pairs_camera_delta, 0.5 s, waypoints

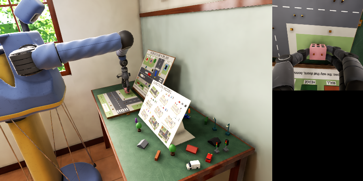R -90 -18 1654, 9 91 40, -36 -34 87, 45, tips 0 -34 176, 15 34 178, -15 34 178. Base. Camera 702, -10 -91 -39

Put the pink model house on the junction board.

position x=+8 y=+8 z=+1 rotation rx=+0.6 ry=+0.6 rz=-0.2 grip=-15 thumb thumb_x=+0 thumb_y=+9 thumb_z=-2 index index_x=+0 index_y=-7 index_z=-1 middle middle_x=+0 middle_y=-7 middle_z=-1 | base forward=+0 left=+0 turn_left=+0.0
